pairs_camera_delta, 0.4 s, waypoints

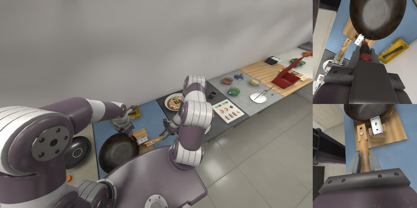R 40 240 767, -60 74 30, -43 -62 66, 27. L -165 162 610, 0 61 79, -78 -49 38, 31. Base. Camera 892, 0 -61 -79

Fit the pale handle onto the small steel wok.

R: position x=-50 y=-24 z=+25 rotation rx=+0.0 ry=-0.1 rz=+0.6 grip=-10 | L: position x=+0 y=+0 z=+0 rotation rx=+0.0 ry=+0.0 rz=+0.0 grip=-9 | base forward=+0 left=+0 turn_left=+0.0
